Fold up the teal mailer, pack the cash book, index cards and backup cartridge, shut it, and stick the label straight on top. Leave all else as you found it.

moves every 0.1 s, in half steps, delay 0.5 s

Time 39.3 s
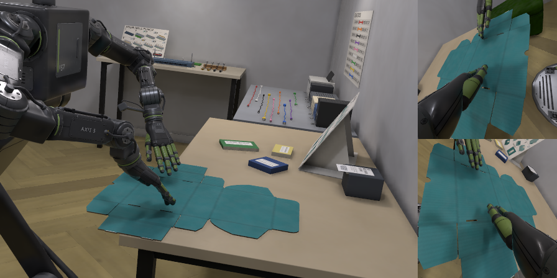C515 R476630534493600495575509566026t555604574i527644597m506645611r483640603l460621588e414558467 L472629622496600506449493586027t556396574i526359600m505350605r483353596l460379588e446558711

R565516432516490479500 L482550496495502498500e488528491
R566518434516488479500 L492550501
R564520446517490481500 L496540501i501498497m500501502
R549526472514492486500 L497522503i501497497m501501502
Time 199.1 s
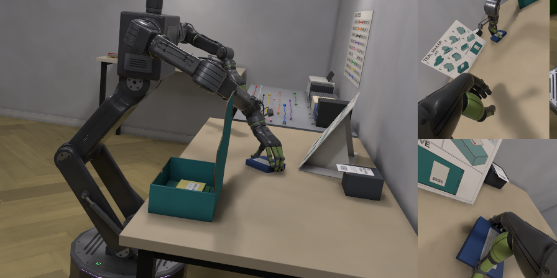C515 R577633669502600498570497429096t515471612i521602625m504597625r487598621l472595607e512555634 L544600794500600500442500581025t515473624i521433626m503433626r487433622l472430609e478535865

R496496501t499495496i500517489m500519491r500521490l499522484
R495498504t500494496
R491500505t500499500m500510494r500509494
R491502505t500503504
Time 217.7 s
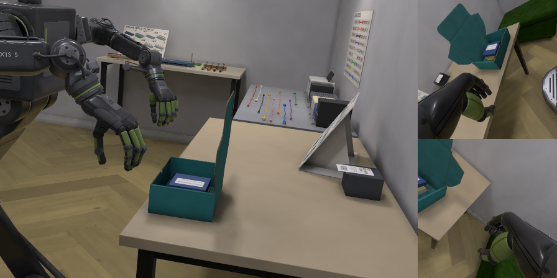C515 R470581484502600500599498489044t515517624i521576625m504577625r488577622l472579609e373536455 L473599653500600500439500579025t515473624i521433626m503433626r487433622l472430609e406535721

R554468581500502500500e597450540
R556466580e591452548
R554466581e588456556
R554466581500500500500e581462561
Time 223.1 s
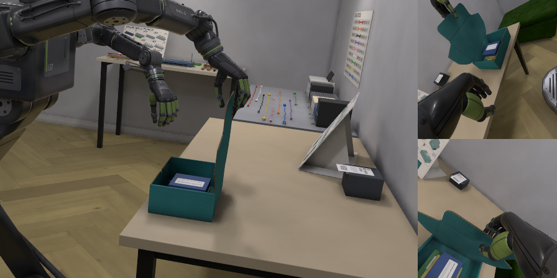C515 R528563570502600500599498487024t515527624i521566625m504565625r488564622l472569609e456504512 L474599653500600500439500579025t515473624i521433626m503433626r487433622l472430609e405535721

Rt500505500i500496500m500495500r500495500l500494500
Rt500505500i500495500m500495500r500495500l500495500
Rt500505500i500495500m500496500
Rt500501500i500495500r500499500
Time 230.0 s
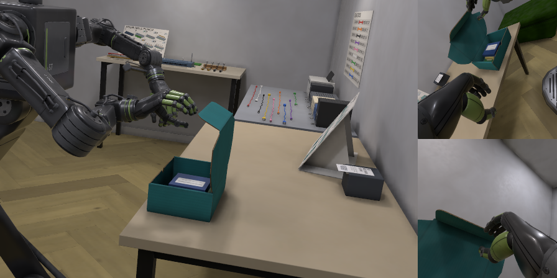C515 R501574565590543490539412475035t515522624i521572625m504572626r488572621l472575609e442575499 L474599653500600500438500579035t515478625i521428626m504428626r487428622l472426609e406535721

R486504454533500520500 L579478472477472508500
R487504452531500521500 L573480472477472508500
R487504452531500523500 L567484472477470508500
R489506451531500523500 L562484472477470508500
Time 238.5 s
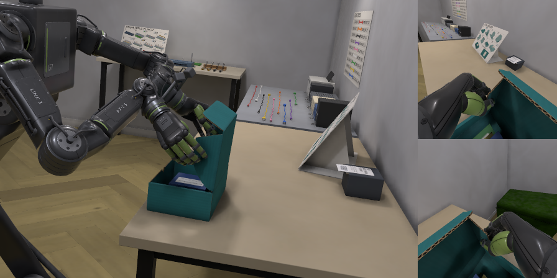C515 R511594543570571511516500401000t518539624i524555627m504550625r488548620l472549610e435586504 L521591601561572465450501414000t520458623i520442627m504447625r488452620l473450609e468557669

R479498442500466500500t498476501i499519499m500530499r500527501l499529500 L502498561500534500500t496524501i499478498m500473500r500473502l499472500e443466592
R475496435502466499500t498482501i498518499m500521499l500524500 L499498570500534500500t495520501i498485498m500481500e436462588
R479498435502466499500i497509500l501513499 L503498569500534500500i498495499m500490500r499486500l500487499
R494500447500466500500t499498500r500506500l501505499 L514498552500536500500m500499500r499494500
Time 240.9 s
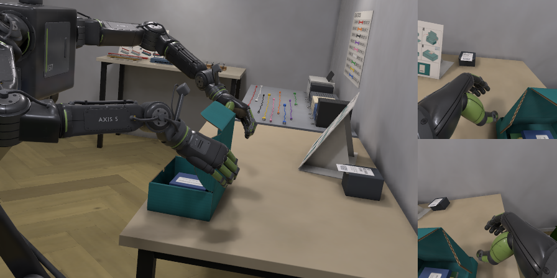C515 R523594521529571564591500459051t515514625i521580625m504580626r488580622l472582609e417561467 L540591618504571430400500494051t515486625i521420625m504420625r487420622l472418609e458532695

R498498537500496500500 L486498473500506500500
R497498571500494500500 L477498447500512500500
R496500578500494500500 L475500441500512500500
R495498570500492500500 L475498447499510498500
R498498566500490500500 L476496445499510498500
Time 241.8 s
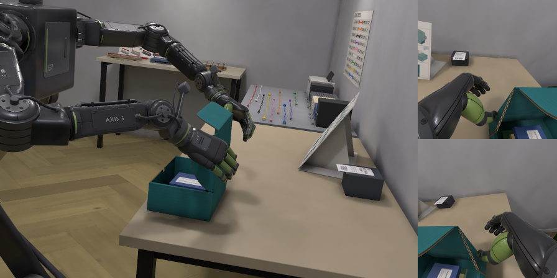C515 R523594532527571565592500461050t514515625i521580625m504580626r488580622l472582609e421564470 L537592609500571430400499500050t514486624i521420625m504420625r487420622l472418609e460533692

Lt505501500
Rt504501500 Lt504500500
R499498503t501500500i500495500m500495500r500495500l500494500 L499498496t501495500i500505500m500505500r500505500l501504500
R500498506 L498498494
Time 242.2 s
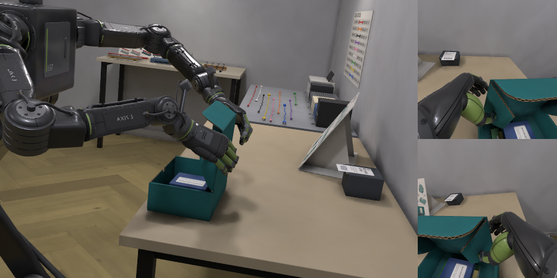C515 R523594544523571566595500467051t513514624i521580625m504580626r488580622l472582609e426567475 L534592600496571430400500506051t512486624i521420625m504420625r487420622l472418609e463534688

R501498508502498499500t500501500i500495500m500494500r500495500 L497498492500502500500i500505500r500505500l500504500
R501498508i500495500m500494500r500495500l500495500 L497498491t500496500i500505500m500505500r500506500l500504500
R501498508i500495500m500494500r500495500l500495500 L497498491t501496500i500505500r500506500
R501500508i500495500m500494500r500495500l500495500 L497500491498500501500t501501500i500505500m500504500r500506500l500504500
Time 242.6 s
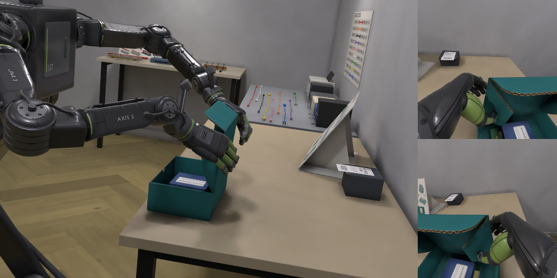C515 R523594544523571566594500467052t515513624i521580625m504580626r488580622l472582609e426567475 L534592599496571430400500506051t515487624i521420625m504420625r487420622l472418609e463534688

R501498508500500500500i500495500m500494500r500495500l500495500 L497500491i500505500m500504500r500506500l500504500
R499498509i500495500m500494500r500495500l500495500 L497498492i500505500m500504500r500506500l500504500
R501498508500498500500i500495500m500494500r500495500l500495500 L497498492500502500500i500505500m500504500r500506500l500504500
R501500508i500494500m500494500r500495500l500495500 L497498491i500505500m500504500r500506500l500505500
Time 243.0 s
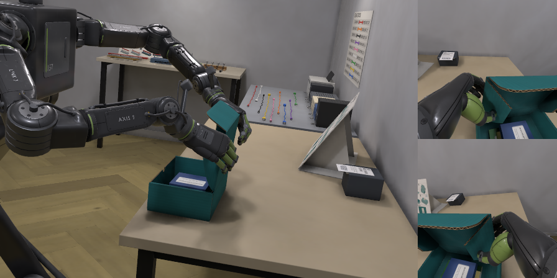C515 R523594545523571567595500468046t514513624i521574625m504573626r488574622l473576609e427567476 L533592598495571430400500507041t514482624i521426625m504426625r487426622l472423609e464534687

R501498508i500494500m500500499r500495500l500495500 L497498491i500505500m500504500r500501500l500505500
R498498507502500499500t501500500i500494500r500495500l500495500 L495498491i500505500m500504500l500505500
R498498507i500494500r500495500l500495500 L495498491497500499500i500505500m500504500l500505500
R499498509t502508500i500498499m500498500r500499500l500495500 L497498491497502499500i500505500m500504501l500506500
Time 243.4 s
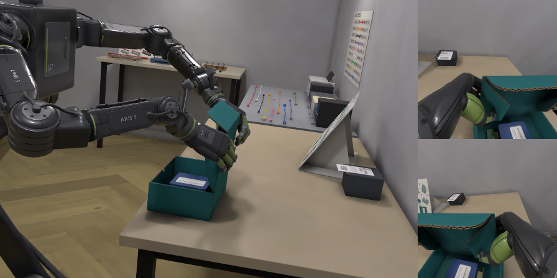C515 R524594547522571567595500468038t514513624i521567626m504566626r488568622l473569609e428568477 L533592596495570429400499507036t513483624i521433625m504431625r487434622l473428609e464534686

R500498511500498500500t503517499i499495498m501495500r500498499 L497498492i500506500m500504501l500506500
R500498511t503525496i499493496m501493498r500497499l501499500 L497498492i500506500m500505500l500506500
R499498509t503522496i499491497l502497499 L497498492i500501499m500506499l500506500
Rt501517496i500487496m500493498l502496499 Li500499499m500506499l500506500
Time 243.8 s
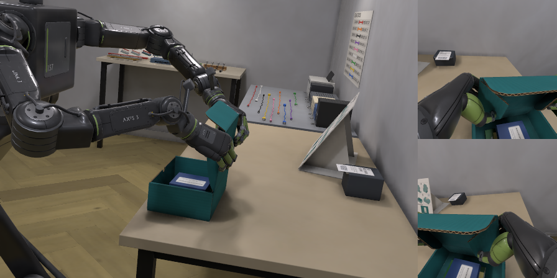C515 R524594549522570568595500470035t514513624i521561626m504563625r488563622l473563609e429568478 L533592595494571429400499508032t513484624i521438626m504436625r487437622l473434609e465534685

Rt499503500i500491498m500496500l500499500 Lm500505500l500501500
Rt499497501i500494499m500497501l500501500 Lm500505500
Rt499500500i499493498l499501500 Lt503487499i500504499m500501499r500502499l501502499
Rt499503499i499494498m500498500 Lt503478497i499509497m500502498r500503499l501502499
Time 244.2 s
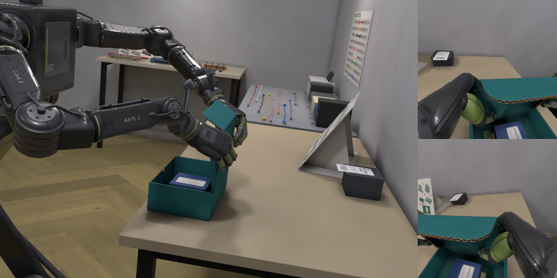C515 R525594550521570568596500471020t515524624i521557624m504560625r488560621l472560609e429568479 L533592593493570429400500509027t513484624i521444626m504441626r487436622l472441610e465535684

Rt499502500i500496499 Lt504473495i499511496m500503497r501504499
Rt500504499i500495498 Lt502481496m501505497l501502499
Rt500506499m500498499 Lt500490498i500507499m501508497
Rt500507498i499494497r500499500 Lt500493498i500505499m501507498
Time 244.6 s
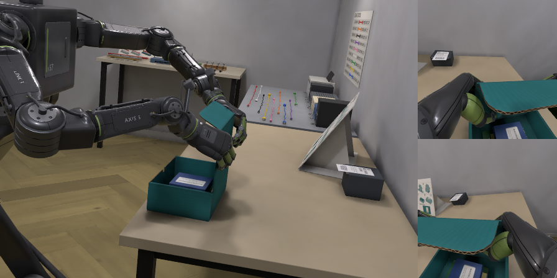C515 R525594551521570568596500470007t515531623i521552624m504555624r488558621l473558609e430569479 L533592592493570429400500509026t513486624i521443625m504447626r487436622l472444610e465535684

Rt500506498i499495498 Lt500491498i500506499
Rt500509498i499492498m500495499 Lt500488497i499507497m500506497r500501500
Lt499493498i500503499m500504498
Lt499490498i500507499m500507498
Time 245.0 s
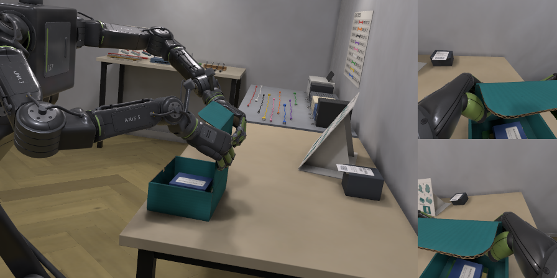C515 R525594551521570568596500470007t514530623i521551624m504553624r488558621l472559609e430569479 L533592592493570429400500509005t515469622i520450623m504448624r488440621l473445609e465535684

Rt500512497i500491497m500495499r500499500
Rt501515496i500490496m500495498 Lt499489498m500508498
Rt501517495 Lt499487497i499509497m500509496l500499501
Rr500499500 Lt500484495i498509496m500509495
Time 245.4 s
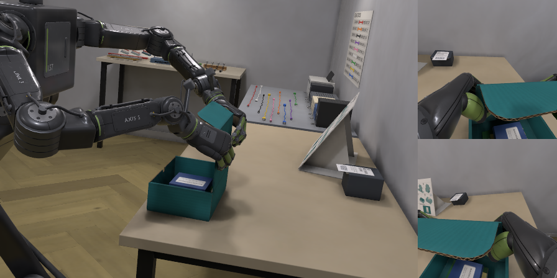C515 R525594551521570568596500470006t514531623i520550624m504553624r488557621l472559609e430569479 L533592592494570429400500509005t515470623i521452624m505450625r488441621l473446609e465535684

Rt501520494i498489496m501493497 L496500499t500482495i498510496m501510495r500501500
Rr500499500 Lt501480494l500501500
Lm503509495r500501500
Lt501480494r500501500
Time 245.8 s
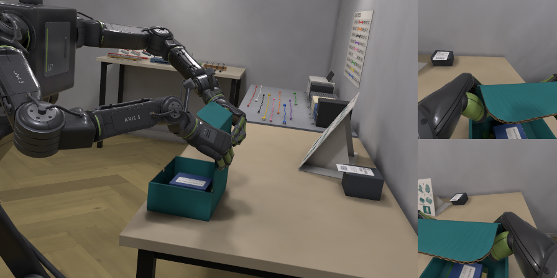C515 R525594550521570568596500470005t514530623i521549625m504551625r488556621l472559609e430568479 L533592593494570429400500509005t514471624i521453625m504451626r488441621l473447608e465535684

hold
hold
R497500499t501511497i499495498m500497498r500499500 L497498503t500490498i499505498m500505498
R493498492t500501500i500501500m500499500r500501500 L495498510t500501500i500501500m499500500
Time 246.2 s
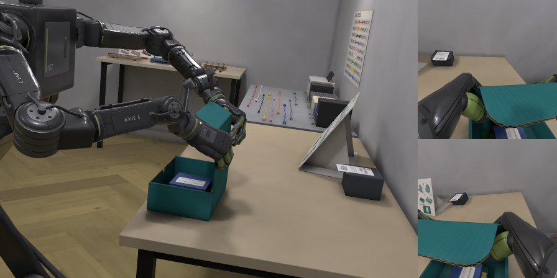C515 R525594550521570568596500470004t514530624i522548625m505550625r488555621l472559609e430568479 L533592592494570429400500509004t513472624i521454624m502452626r488442621l473446609e465535684

R488494483500502500500t500498500i500502501m500502500r500503500l500502500 L497494520t500502500i500498501m500498500r500497500l500498500
R486490471t500496500i500505501m500504500r500505500l500505500 L499490532t500504499i500495501m500496499r500495500l500495500
R483482453500504500500t500491500i501515501m500513501r500509500l499511500e477478470 L501480546500498500500t500508500i501485501m500484500r500490500l500488500
R481474439500506500500t501479499i502535499m500525500r500521501l499518501e470470462 L505474562500496500500t501520499i500468499m500472499r500478501l498478500
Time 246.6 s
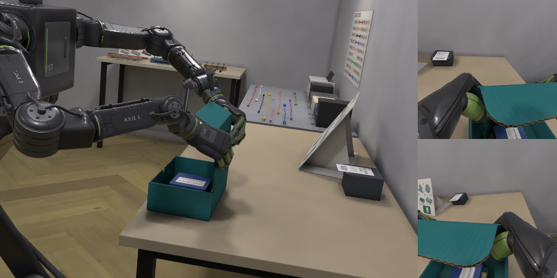C515 R525594550521570568596500470004t514529624i522547625m505550625r488555621l472559609e430568479 L533592593494570429400500509004t514471624i521454624m505452626r488443621l473447609e465535684

R481470433500506500500t502473498i499538495m500527499r500519501l501519501 L507472568501494497500t502524499i500467500m500467499l499479501
R482466436498506501500t501485499i498523498m500517499l500515500 L504474566503496497500t501513500i500477500m500480499r500487500l499483501
R486442454489506504500t500500501i498506500m499509500r500509500l501508499 L495476563511506496500t501499500i500492500r500494500l501489499
R491420474477504508500t500509501i500497502 L485484560521516493500t500492501m499500500
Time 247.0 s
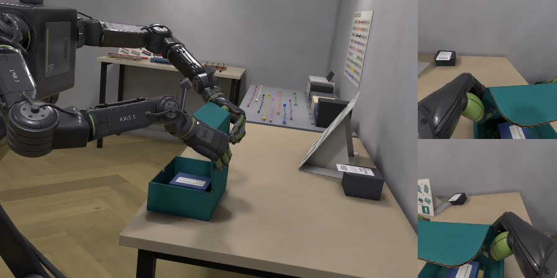C515 R522593546522570568595500470013t514525624i522551626m505554625r488558621l472562609e427568476 L533591598493570429400500509012t513477624i521450625m505448626r488439621l473444609e464533687

R497406497472500510500i500497501l501502500 L479488548524522489500
R502404516466498512500m500501500 L477492536523524488500t500497500
R511418538464496513500e582444541 L474496528523524488500
R522438556464494513500t500501500e590442557 L473498525524524489500
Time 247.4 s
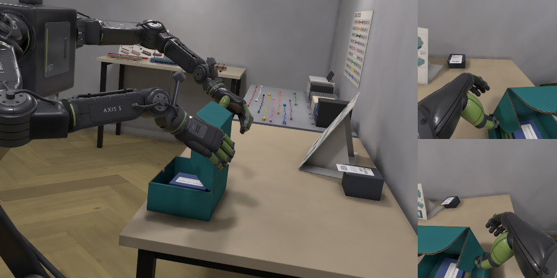C515 R519586532525571566593500464066t515502623i521586624m505580625r488578622l472583610e420561468 L534585613496571430400501506065t515497624i521417625m505416625r488419622l471419610e458531695

R532462573465492510500 L474496524526524489500
R539480588465490510500 L474496524526524489500
R542490595467488509500 L473496525524524489500
R543492597467488508500 L472496523524524489500
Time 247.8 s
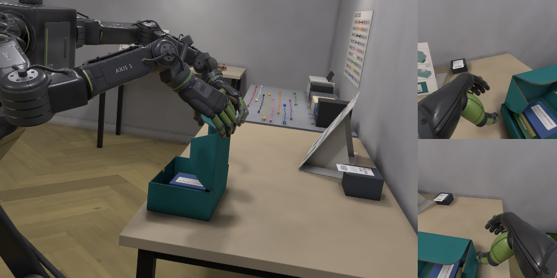C515 R519567532519586548593500464058t515510624i521583625m504583625r488583622l472586609e427551469 L529584623492583444403506523057t515489624i521417625m504417625r488417622l472415609e452531701

R542494595467488508500 L471496521524524489500
R536498591468488507500 L470496523524524489500
R508520565478492504500 L470496523526524489500
R475540538490496501500e507508525 L471496521526524489500e491486505
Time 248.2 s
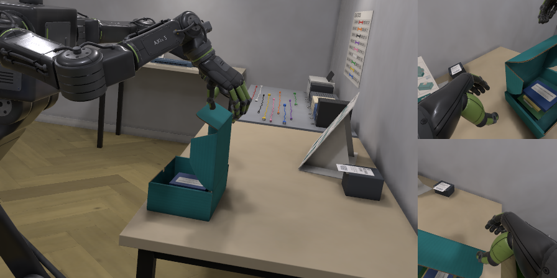C515 R526561548508596526596500470057t515511624i521583625m504583625r488583622l472586609e447540485 L524584629491592463409508541057t515489624i521417625m504417625r488417622l472415609e448530704

R451544517497500497500 L471498519524524489500
R439538507499500496500 L472496516522522490500
R433536509501500496500 L482498510515514495500
R433534513500500494500 L493498505
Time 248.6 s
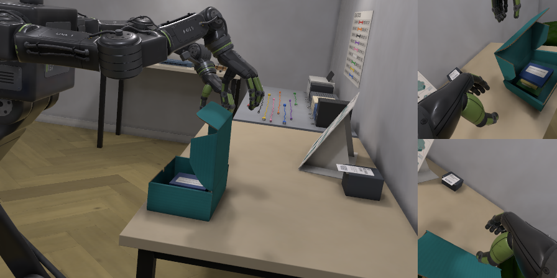C515 R534561568500600502598501479057t515511624i521583625m504583625r488583622l472586609e461532512 L518585635494598482419506559057t515489624i521417625m504417625r488417622l472415609e445529706

R434538513498500494500
R439542509498500494500
R444548509497500492500t500498500
R446554509499500490500e494530494
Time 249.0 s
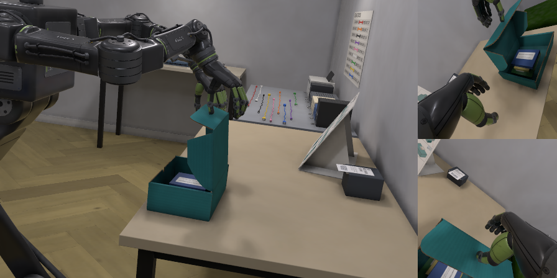C515 R524570572502600499598498480057t516511624i521583625m504583625r488583622l472586609e461535512 L513584640500600499431501572057t515489624i521417625m504417625r488417622l472415609e442527708

R451558507498500488500
R457562505497500484500
R465568504495500480500
R475568502495500479500t499502500m500499500
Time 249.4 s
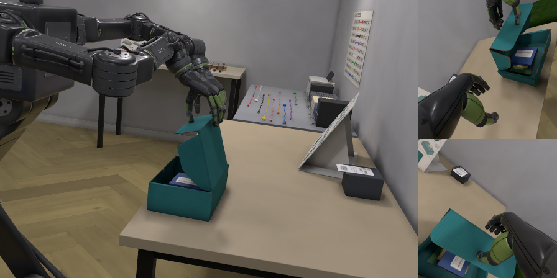C515 R511578575507600498598492480056t515512624i521583625m504583625r488583622l472586609e459542508 L512585641500600500431500573057t515489624i521417625m504417625r488417622l472415609e441527708

R485544501497500486500r500497500l500496500
Rt500509500i500497500r500495500l500494500
Rt500511500i500495500m500498500
Rr500499500
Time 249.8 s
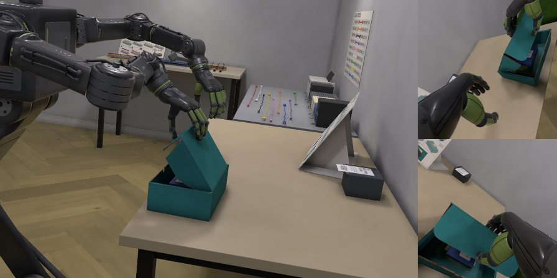C515 R501591577519598496596481480060t516508624i521583625m504584625r488583622l472586609e458549507 L512585641500600500431500572057t515489624i521417625m504417625r488417622l472415609e442527708

Rm500497500r500499499
Ri500496500r500498499
Rt501507500r500499500
R501506497499500498500r500499500
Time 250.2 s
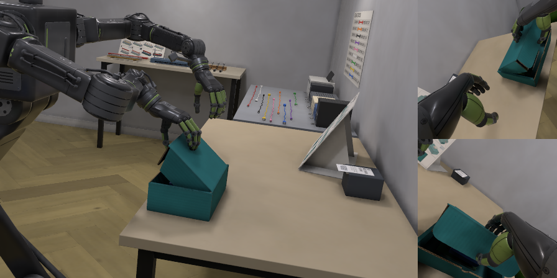C515 R499598578527596494594472481061t515508624i521583625m504584625r488581622l473581610e456555508 L512585641500600500431500572057t515489624i521417625m504417625r488417622l472415609e442527708

R499514498497500491500i500496500
R496522499497500484500r500499500e499510509
R494528500496500482500e498516511
R492534501495500480500e496522514
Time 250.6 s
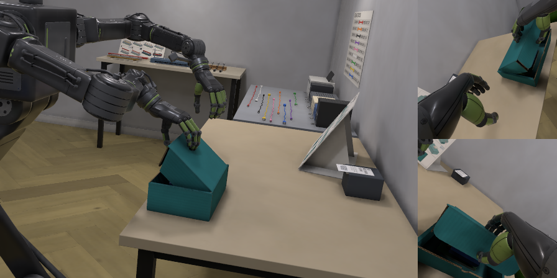C515 R499598578527596494594472481056t515511624i521582625m504582625r488580621l472580609e456555508 L512585641500600500431500572057t515489624i521417625m504417625r488417622l472415609e442527708

R490538501496500478500e495528517
R490534501497500480500
hold
R499506498499500496500
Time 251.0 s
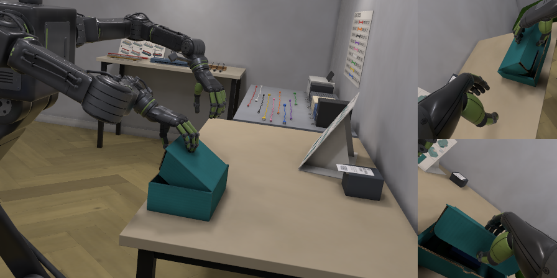C515 R499601578535593492591464481054t515511625i521580625m504581625r488579621l472580609e456556509 L512584641500600500431500572057t515489624i521417625m504417625r488417622l472415609e442527708

hold
hold
R500502500502500516500t501505500i500498500r500499500
R498504501505500532500t500502500i500499500
